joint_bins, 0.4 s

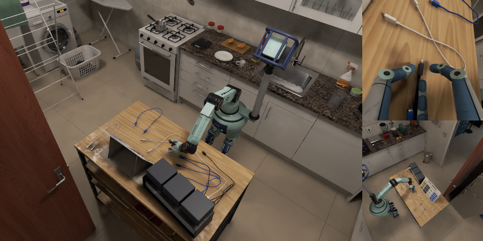R joints -5 53 74 135 -69 42, 564 -110 40, -13 -66 -74, -98 20 -1, 35, tips 0 -25 147, 22 13 147, -23 13 147. Torso joints 291. Base. Camera 1499 601 1574, -57 -40 -72, -62 78 6

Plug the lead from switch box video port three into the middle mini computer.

130 134 130 125 134 131 48 128 129 128 127 127 128 131 127 128 128 128 128 128
